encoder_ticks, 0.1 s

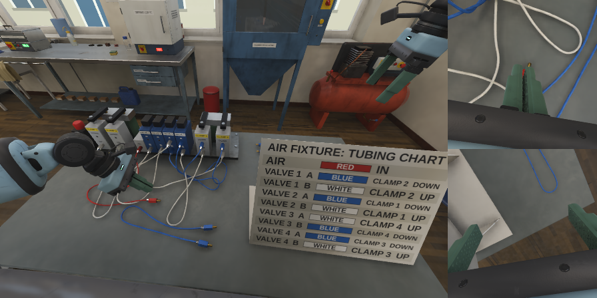R joints 133 35 -93 45 105 -104 -60, 621 -363 1190, 6 17 -98, 95 -31 0, 110. L joints 88 73 -77 117 100 -60 -43, 428 271 930, 10 -50 -86, -99 -17 -1, 3. Torso joints 449. Base. Head 5 44. Camera 170 7 1368, 72 6 -69, 9 -100 0
3561,2447,991,2555,3243,864,1370,110,3054,2883,1168,3381,3181,1361,1557,3,449,0,0,2048,2104,2549

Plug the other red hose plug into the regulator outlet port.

3561,2448,991,2556,3243,864,1370,110,3027,2867,1158,3366,3183,1365,1488,7,449,0,0,2048,2106,2548
